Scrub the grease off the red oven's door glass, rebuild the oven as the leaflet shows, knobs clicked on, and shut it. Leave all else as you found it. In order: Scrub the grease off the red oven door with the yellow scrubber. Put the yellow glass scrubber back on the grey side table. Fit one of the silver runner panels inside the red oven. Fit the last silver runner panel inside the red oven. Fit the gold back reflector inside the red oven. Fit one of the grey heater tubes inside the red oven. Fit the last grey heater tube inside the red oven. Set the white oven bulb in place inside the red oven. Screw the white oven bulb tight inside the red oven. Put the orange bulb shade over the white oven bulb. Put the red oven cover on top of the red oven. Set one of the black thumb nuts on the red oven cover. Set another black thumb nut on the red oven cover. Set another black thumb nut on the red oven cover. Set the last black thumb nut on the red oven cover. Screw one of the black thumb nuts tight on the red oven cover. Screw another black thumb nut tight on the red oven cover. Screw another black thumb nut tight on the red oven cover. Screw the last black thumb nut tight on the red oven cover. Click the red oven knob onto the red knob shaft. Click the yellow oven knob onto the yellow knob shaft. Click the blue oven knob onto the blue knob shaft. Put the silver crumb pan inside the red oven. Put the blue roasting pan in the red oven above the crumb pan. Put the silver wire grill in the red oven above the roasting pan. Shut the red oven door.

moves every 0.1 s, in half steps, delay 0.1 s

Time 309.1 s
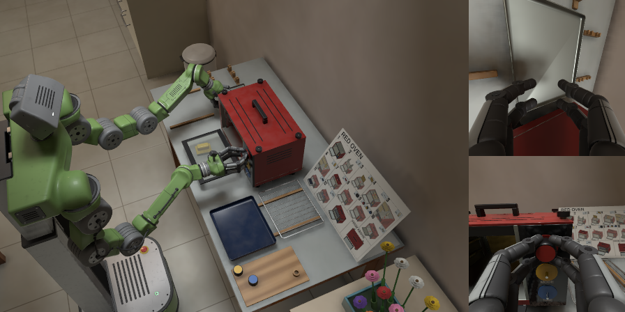C551 R499811501593500537537500407009t520486645i518512645m482512645r482486646e389833424 L479839612549585519579447531033t518525647i518475646m482476646r482524647e392806550

Rt499486501i500517501m500517501r500486500
R495498495t499492501m500510501r500489501
R480500490t499498500i500503500m500503500r500496500
R461500479500502502500r500501500
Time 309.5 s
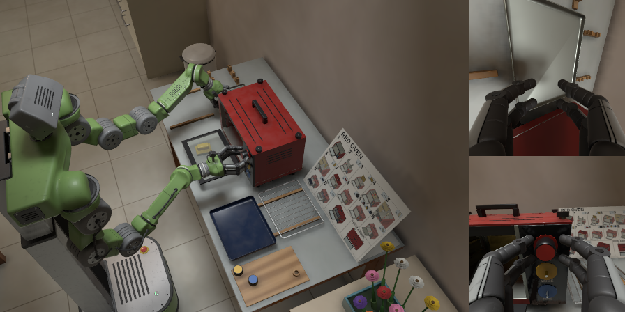C551 R498811500593500537537500407041t519472647i518528646m482528646r482471647e389833424 L479839612549585519579447531033t518525647i518475646m482476646r482524647e392806550

R457496466507512515500t500501500m500499500r500502500
R466494454514526532500t500501500e494496501 Le502496502
R487492445522540551500e520482531
R507494442527550566500
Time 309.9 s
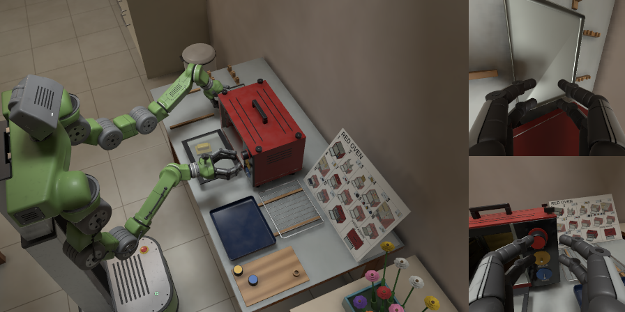C551 R490811492596513526524512404039t518473647i518527646m482527646r482473647e384833420 L479839612549585519579447531033t518525647i518475646m482476646r482524647e392805550

R517494440529556574500
R518494437529558578500
R518490435531558577500
R519490433531558577500
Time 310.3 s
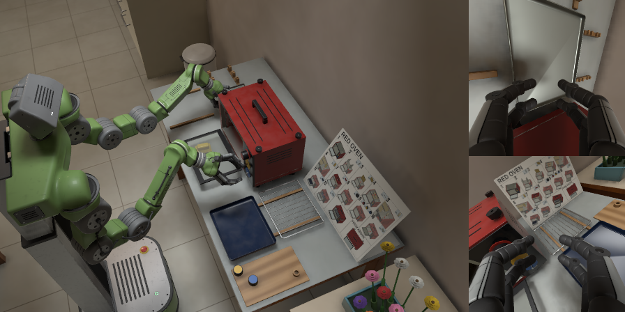C551 R493812479581558497474533409039t518473647i518527646m482527646r482473647e396822433 L479839612549585519579447531033t518525647i518475646m482476646r482524647e392805550

R522492426531558577500
R525494422531558575500
R526500415530554570500
R525506411527548564500
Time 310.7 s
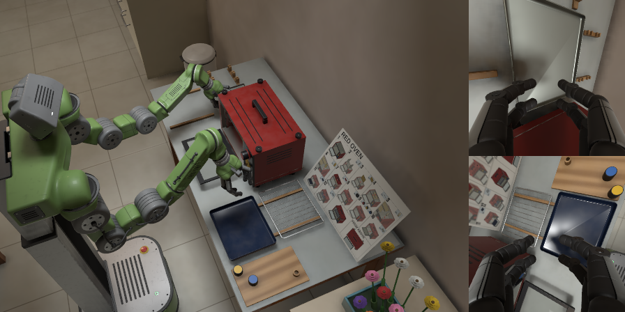C551 R497812463536593490424522438039t518473647i518527646m482527646r482473647e417799438 L479839612549585519579447531033t518525647i518475646m482476646r482524647e392805550

R525516399523540553500
R526528385515526536500e545450440 Le502500502
R516536373508514519500
R501538369
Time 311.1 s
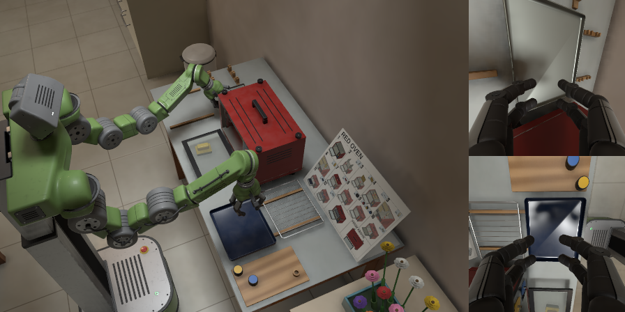C551 R502816441502600499408501462039t518473647i518527646m482527646r482473647e430782426 L479839612549585519579447531033t518525647i518475646m482476646r482524647e392805550

R479542374500502502500
R462540377
R454548389
R456562403
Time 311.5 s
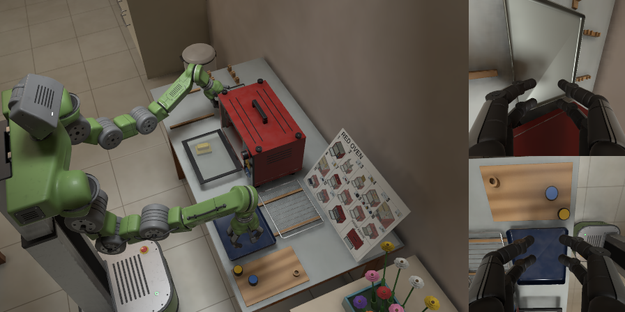C551 R497825414500600501407501463039t518473647i518527646m482527646r482473647e425787414 L479839612549585519579447531033t518525647i518475646m482476646r482524647e392805550

R467568433
R481562467
R494544489
R497524496
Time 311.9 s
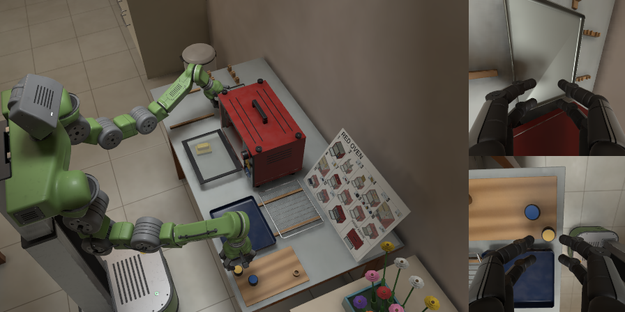C551 R491838403500600501407500463039t518473647i518527646m482527646r482473647e418797409 L479839612549585519579447531033t518525647i518475646m482476646r482524647e392805550

R498510498
R498504500
hold
hold
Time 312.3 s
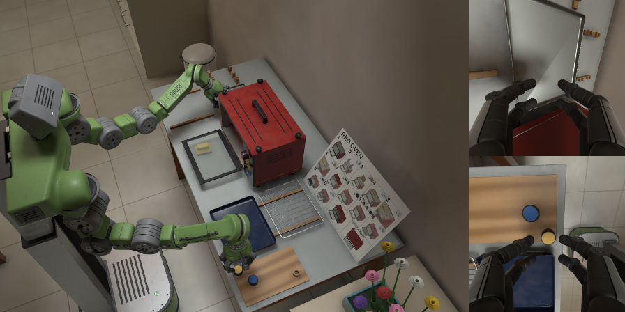C551 R491841403500600500407500463039t518473647i518527646m482527646r482473647e417800408 L479839612549585519579447531033t518525647i518475646m482476646r482524647e392805550

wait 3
R496498501
hold
hold
R498502498
